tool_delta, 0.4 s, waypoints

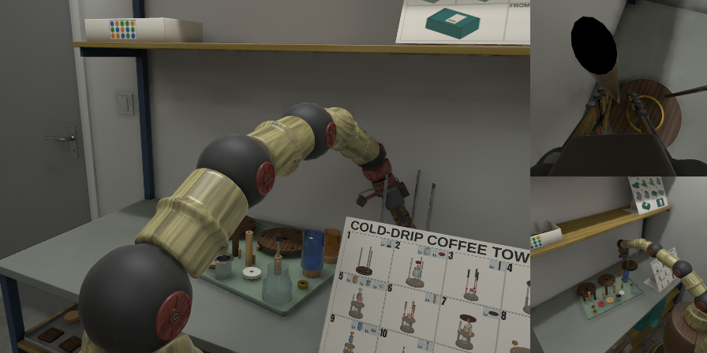R 435 500 1107, 51 86 -5, -11 0 -99, 32. Base. Camera 1397, 1 28 96, 100 -2 0

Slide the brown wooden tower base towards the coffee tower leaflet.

R498499513501500500500 B500500500
